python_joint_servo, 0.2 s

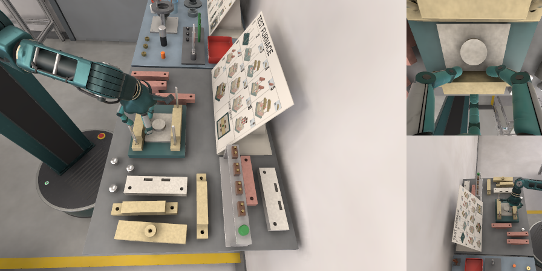R joints -18 20 64 38 -79 98, 449 187 62, -4 -4 -100, 9 -100 3, 56, tips 0 -34 152, 30 17 152, -35 20 153. Torso joints 811. Base. Camera 807 -37 605, -26 47 -85, 83 56 5
arm.servo_j([-0.314, 0.345, 1.122, 0.669, -1.387, 1.708])
arm.gripper.move(0.056)
arm.move_thumb(0.000, -0.034, 0.152)
arm.move_index(0.030, 0.017, 0.152)
arm.move_middle(-0.035, 0.020, 0.153)
torso.move(0.811)
base.move(0.000, 0.000, 0.000)

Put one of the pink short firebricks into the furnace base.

arm.servo_j([-0.314, 0.337, 1.165, 0.666, -1.415, 1.730])
arm.gripper.move(0.055)
arm.move_thumb(0.000, -0.035, 0.152)
arm.move_index(0.032, 0.018, 0.152)
arm.move_middle(-0.032, 0.018, 0.153)
